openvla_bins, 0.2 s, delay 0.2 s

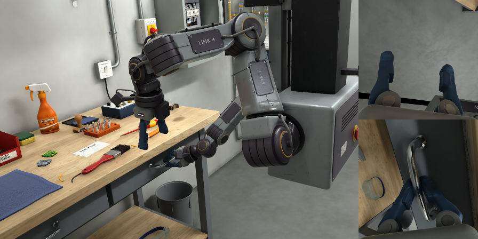R -47 172 1399, -85 35 40, -40 -91 -6, 4. L -63 42 859, 6 89 45, 53 -41 74, 72. Base. Camera 666, -9 -94 -33

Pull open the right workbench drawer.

145 131 114 125 131 124 0 128 128 128 128 128 128 255 128 128 128
